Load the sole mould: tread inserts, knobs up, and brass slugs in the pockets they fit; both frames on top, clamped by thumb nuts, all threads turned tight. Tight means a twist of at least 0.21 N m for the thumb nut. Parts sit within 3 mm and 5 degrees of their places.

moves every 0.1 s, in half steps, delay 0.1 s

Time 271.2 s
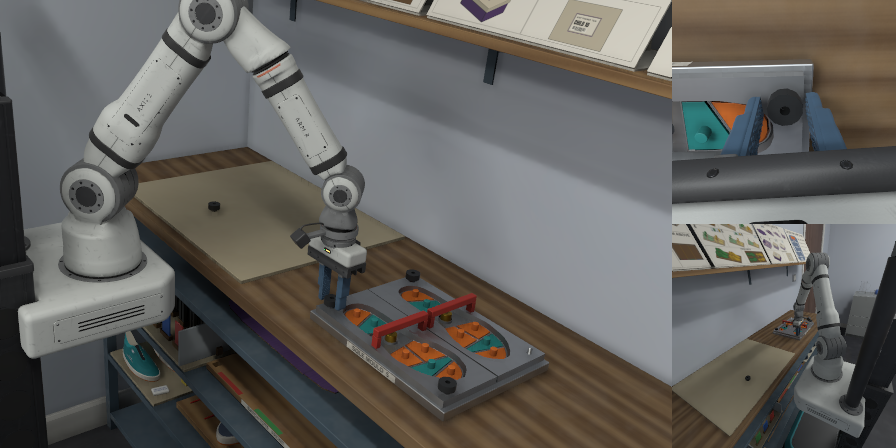C525 R516682559500600500426500568037e456553567

R500500500500382500500
R500500500500382500500
R500498500500382500500
R500500500500382500500
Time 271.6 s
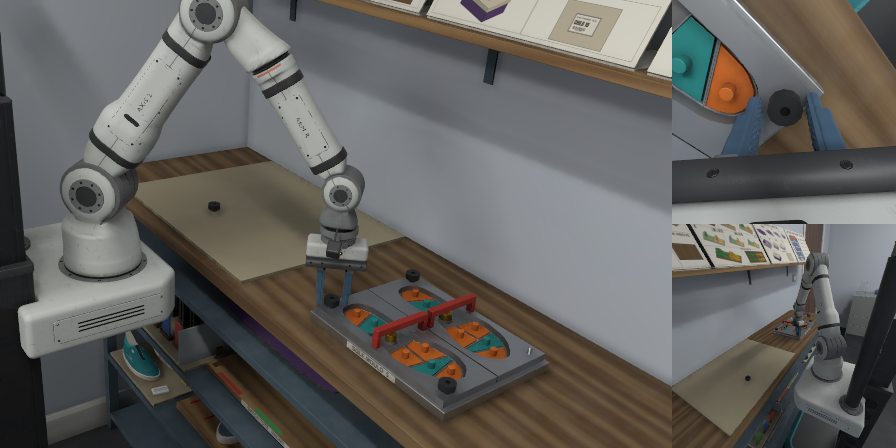C525 R516682559500600500400500492037e456553567

R500500500500382500500
R500500500500384500500
R500498500500384500500
R500500500500382500500
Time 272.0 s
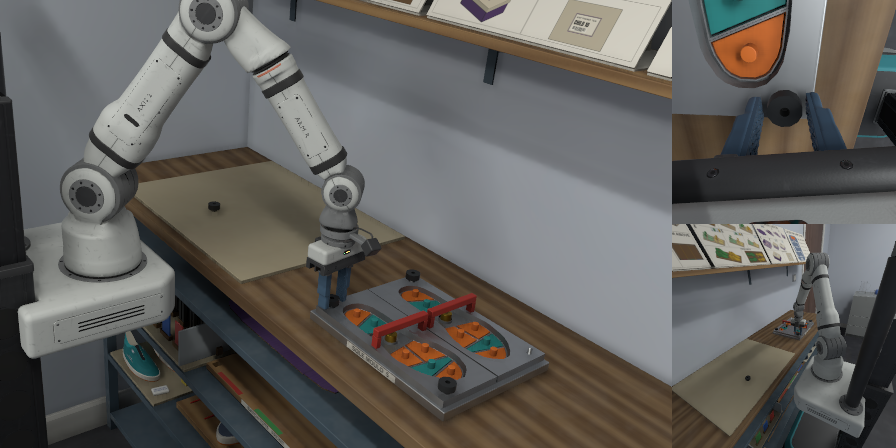C525 R516682559500600500438500422037e456553567

R498500499502382501500
R500500500502382501500
R500500500500384500500
R500500500500382500500
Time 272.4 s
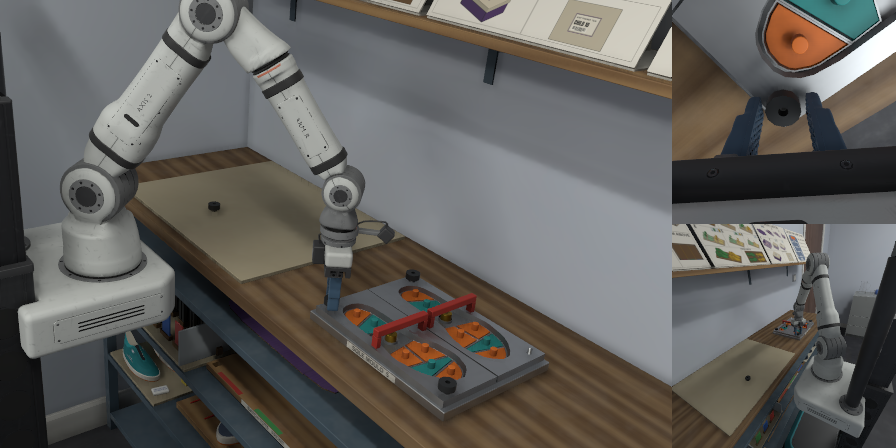C525 R516682559500600500515500401037e456553567

R500500500500382500500
R500498500501382498500
R500498500501384498500
R500500500500384500500
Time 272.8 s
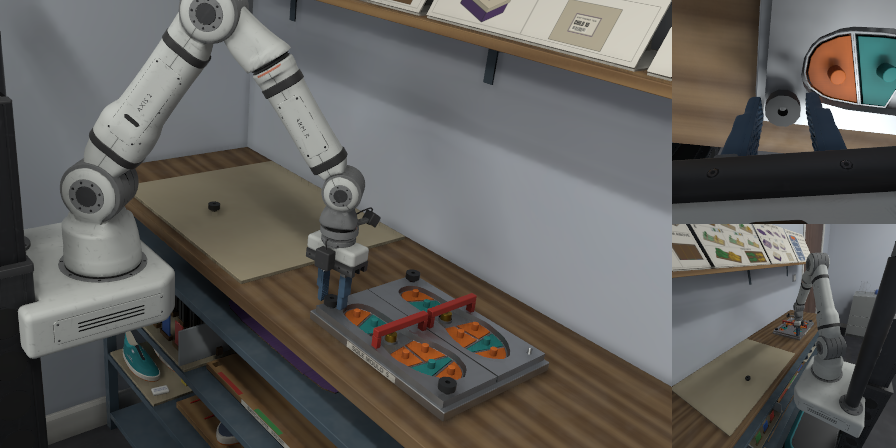C525 R516682559500600500583500444037e456553567

R500500500500406500500
R500500500500450500500
hold
hold
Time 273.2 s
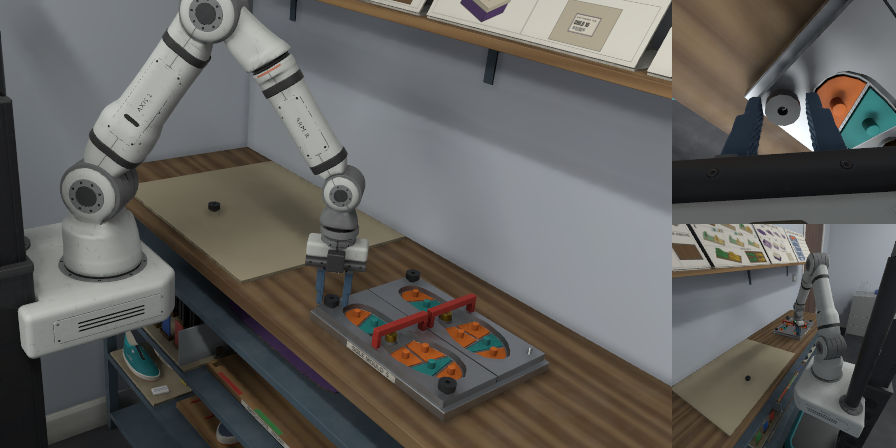C525 R516682559500600500600500493037e456553567

R500500500500500500463
hold
hold
hold
hold
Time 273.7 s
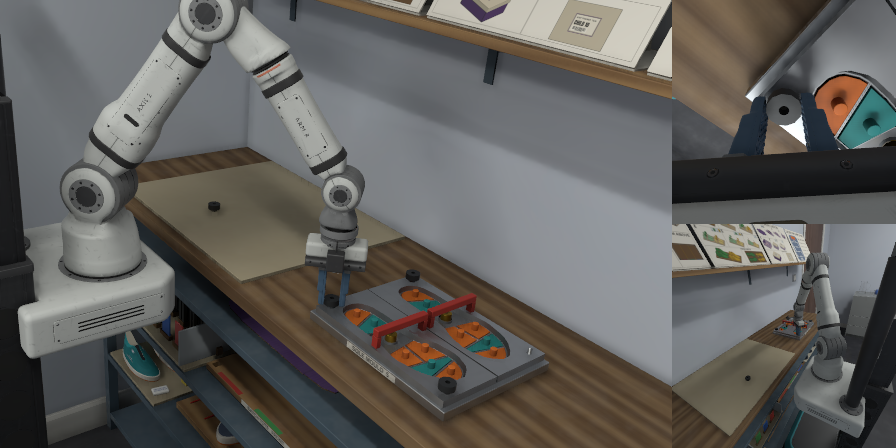C525 R516682559500600500600500493028e456553567

hold
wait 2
R502500501500546500500
R502500501498592499500
R502500501498616499500
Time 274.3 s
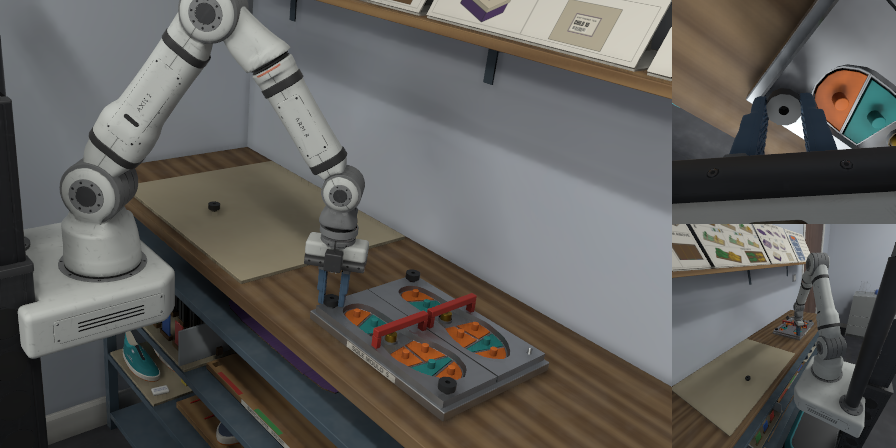C525 R516682559500600500596500474027e456553567

R503500499500618500500
R503500499500620500500
R503500499500620500500
R503500499500620500500
